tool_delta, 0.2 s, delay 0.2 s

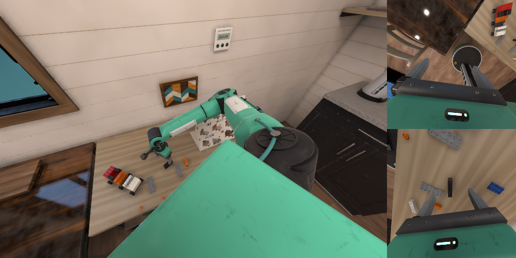R -174 687 373, 0 100 1, -86 0 51, 83. L -501 298 -112, 0 100 0, 70 0 72, 110. Base. Head -46 49. Camera 798, 0 75 66, 100 0 0

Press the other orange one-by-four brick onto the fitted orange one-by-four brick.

R435432521500500558500 L500500500500500500500 B500500500
